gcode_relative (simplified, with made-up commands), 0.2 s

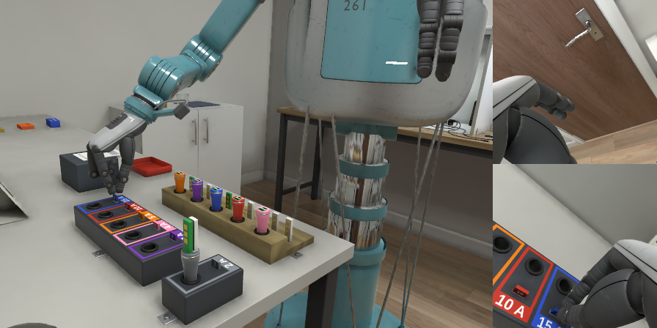R 438 -399 70, 1 1 -100, 85 -53 1, 0, tips 15 40 125, 16 52 126, 7 44 74. L 464 92 310, 0 0 -100, -100 0 0, 96, tips 15 12 123, 21 -106 124, 4 -106 125. Base. Camera 947 70 313, -89 -36 -28, -39 92 4

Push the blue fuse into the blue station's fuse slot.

T1 G91 G1 X-1.0 Y0.2 Z-4.2
T1 M100 (thumb) 0.5 1.6 -0.7
T1 M100 (index) 0.6 -1.8 -0.7
T1 M100 (middle) 0.0 0.0 -3.1
